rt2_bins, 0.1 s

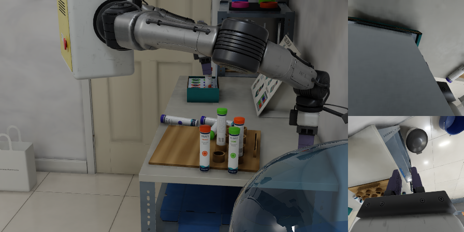R 480 -450 1011, 1 0 -100, -58 -81 0, 26. L 565 439 999, 15 -6 -99, -38 -93 0, 43. Base. Camera -250 -1474 1528, 31 89 -34, 94 -33 0

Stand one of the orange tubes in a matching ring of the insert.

0 128 128 128 128 128 128 186 128 128 130 128 128 128 132 128 128 128
